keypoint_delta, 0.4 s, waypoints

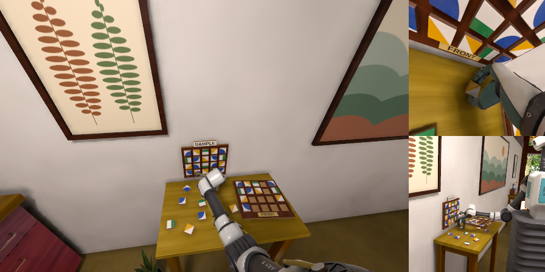R 70 709 569, 0 100 0, 29 0 96, 43, tips 15 18 124, 24 76 125, 7 76 125, -10 40 66, -21 39 59. Base. Camera 730, 0 52 86, 100 0 0

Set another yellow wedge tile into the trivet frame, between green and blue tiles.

R500505500507500522494500479t500510499i499492499m500493500r500500498l500500498 B500500500
